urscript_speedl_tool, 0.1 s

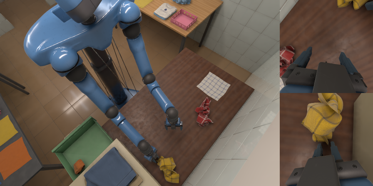R 18 1199 6, 35 87 -34, -52 -13 -85, 30. L 165 1105 216, 15 96 -22, -98 17 6, 94. Base. Camera 1232, -8 90 42, 100 8 0

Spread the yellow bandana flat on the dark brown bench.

speedl(in_tool([0.001, 0.003, 0.035, 0.01, 0.03, 0.02]), a=5) # right
rq_move(174) # right
speedl(in_tool([0.000, 0.000, 0.000, 0.00, 0.00, 0.00]), a=5) # left
rq_move(1) # left
set_base([0.000, 0.000, 0.00])
